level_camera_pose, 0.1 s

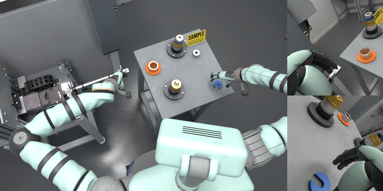R 387 1115 444, -1 100 0, -90 -1 44, 66, tips 13 0 105, 18 78 106, 3 78 106. L -65 976 379, 30 95 1, 1 0 -100, 70, tips 13 2 105, 18 -80 106, 3 -80 105. Base. Camera 1155, 1 95 32, 100 -1 0
R597779361499600500410499544066t500500500i500500500m500500500 L484744345530595501501500400070t500500500i500500500m500500500 B500500500

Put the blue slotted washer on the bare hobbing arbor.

R597780361500600500410500544066 L484744345530595501501500400071i500501500
